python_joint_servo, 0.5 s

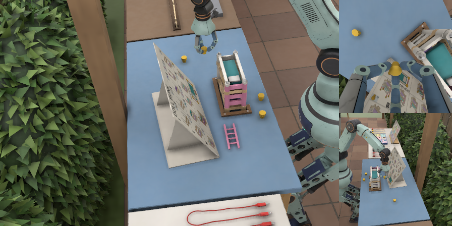R joints 34 18 98 7 55 -146, 395 -271 181, 1 -1 -100, -32 95 -1, 21, tips 0 -19 146, 16 9 146, -15 9 146. Torso joints 196. Base. Camera 548 1048 1164, 1 -70 -71, -99 8 -10
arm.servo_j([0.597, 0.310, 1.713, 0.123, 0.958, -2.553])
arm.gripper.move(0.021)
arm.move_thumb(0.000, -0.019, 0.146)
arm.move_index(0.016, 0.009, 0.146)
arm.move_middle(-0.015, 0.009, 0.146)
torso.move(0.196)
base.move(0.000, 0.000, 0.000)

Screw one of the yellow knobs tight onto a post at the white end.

arm.servo_j([0.604, 0.136, 1.913, 0.129, 0.940, -2.880])
arm.gripper.move(0.006)
arm.move_thumb(0.000, -0.007, 0.140)
arm.move_index(0.001, 0.001, 0.138)
arm.move_middle(-0.001, 0.001, 0.137)
